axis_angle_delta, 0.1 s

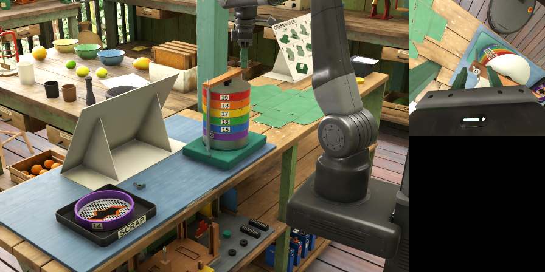R 503 -236 308, 0 0 -100, -51 86 0, 46. Camera -261 1218 796, 49 -77 -42, -84 -54 0

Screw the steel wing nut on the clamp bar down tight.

position: 0.0 0.0 0.0; gripper: 0.6
